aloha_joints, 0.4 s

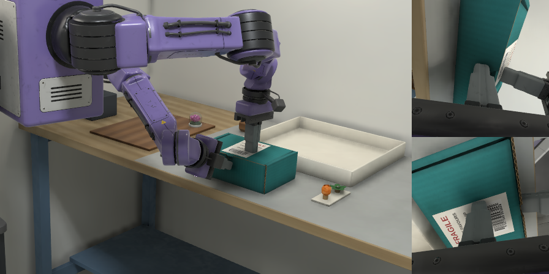R joints 94 23 64 73 -55 -82 -26, 576 -124 86, -2 0 -100, -99 -11 2, 0. L joints 67 -16 63 71 -126 -116 69, 496 -119 55, 88 20 -42, 41 9 91, 0. Torso joints 794. Base. Camera -504 -1250 614, 61 73 -31, 78 -62 5
[1.173, -0.283, 1.103, 1.236, -2.206, -2.029, 1.209, 0.00, 1.638, 0.396, 1.119, 1.273, -0.954, -1.423, -0.457, 0.00, 0.794, 0.000, 0.000, 0.000]

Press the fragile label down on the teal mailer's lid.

[1.178, -0.280, 1.105, 1.240, -2.206, -2.029, 1.205, 0.00, 1.695, 0.474, 1.078, 1.447, -0.970, -1.399, -0.390, 0.00, 0.792, 0.000, 0.000, 0.000]
